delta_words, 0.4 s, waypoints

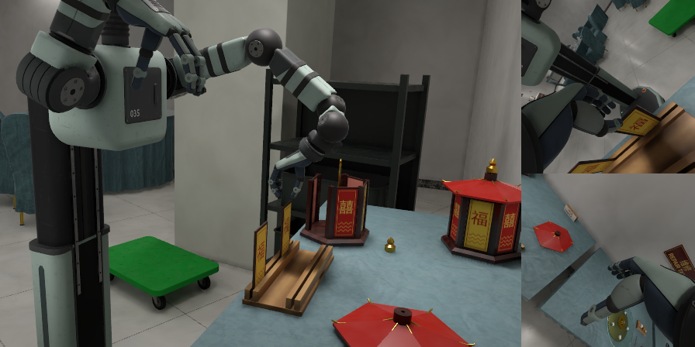R -126 29 644, 0 100 0, 93 0 -37, 81, tips 13 -10 103, 18 89 104, 3 90 105, -11 90 102. L 76 298 1104, -4 100 3, 93 5 -35, 19, tips 12 -23 104, 18 -55 105, 3 -55 105, -10 -55 102. Base. Camera 487, 1 22 97, 100 -4 0

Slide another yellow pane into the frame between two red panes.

R up 1 away 1 tipaway 0 L down 2 away 1 tipaway 0 open 1t500500500i500500500m500500500r500500500 B500500500
